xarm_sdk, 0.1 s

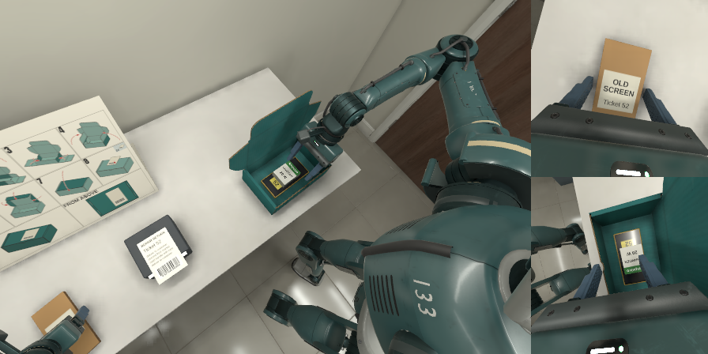R 351 -178 126, 12 36 -93, 95 -33 0, 66. L 618 457 15, 38 -8 -92, -22 -98 0, 89. Base. Camera 339 181 750, 11 -40 -91, -84 -52 13
right.set_servo_cartesian([350.7, -178.4, 126.0, -179.9, -22.2, 70.9])
right.set_gripper_position(509)
left.set_servo_cartesian([617.6, 456.5, 15.0, -179.8, -22.6, -12.6])
left.set_gripper_position(686)
base.move(0.0, 0.0, 0.0)

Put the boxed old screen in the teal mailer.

right.set_servo_cartesian([351.1, -178.3, 125.7, -180.1, -22.1, 70.9])
left.set_servo_cartesian([617.6, 456.5, 14.0, -179.8, -22.6, -12.6])
left.set_gripper_position(663)
